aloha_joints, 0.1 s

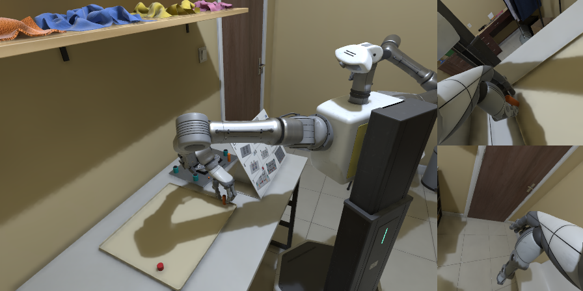R joints -14 85 52 127 91 -91 31, 427 -522 362, 0 0 -100, 100 0 0, 104, tips 9 -10 133, 25 112 135, 7 113 135, -11 113 131. L joints 64 102 -106 111 -60 71 36, 273 452 39, 0 0 -100, 85 53 0, 26, tips 15 -29 135, 25 -72 135, 7 -72 136, -11 -43 71. Torso joints 662. Base. Camera -539 856 819, 78 -38 -49, -46 -89 -5
[1.110, 1.775, -1.856, 1.944, -1.055, 1.247, 0.623, 0.26, 0.015, -0.029, 0.135, 0.025, -0.072, 0.135, 0.007, -0.072, 0.136, -0.011, -0.043, 0.071, -0.252, 1.486, 0.902, 2.224, 1.580, -1.586, 0.535, 1.00, 0.009, -0.010, 0.133, 0.025, 0.112, 0.135, 0.007, 0.113, 0.135, -0.011, 0.113, 0.131, 0.662, 0.000, 0.000, 0.000]

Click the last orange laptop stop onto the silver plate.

[1.106, 1.772, -1.857, 1.940, -1.056, 1.240, 0.621, 0.26, 0.015, -0.029, 0.134, 0.025, -0.071, 0.135, 0.007, -0.072, 0.136, -0.011, -0.043, 0.071, -0.253, 1.486, 0.902, 2.224, 1.580, -1.586, 0.535, 1.00, 0.009, -0.010, 0.133, 0.025, 0.112, 0.135, 0.007, 0.113, 0.135, -0.011, 0.113, 0.131, 0.662, 0.000, 0.000, 0.000]
